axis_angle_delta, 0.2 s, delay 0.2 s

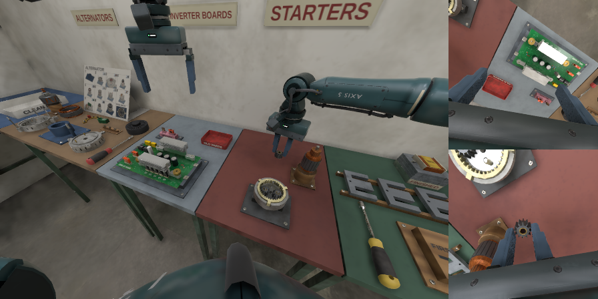R 523 -153 135, 0 -1 -100, 54 84 -1, 26. L 498 179 343, 0 0 -100, 0 100 0, 110. Base. Camera 115 7 463, 77 6 -63, 8 -100 0

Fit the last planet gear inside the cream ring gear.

right position: -8.0 3.0 -0.2; rotation: 0.40 0.91 -0.07 0.4; gripper: 2.2
left position: 0.0 0.0 0.0
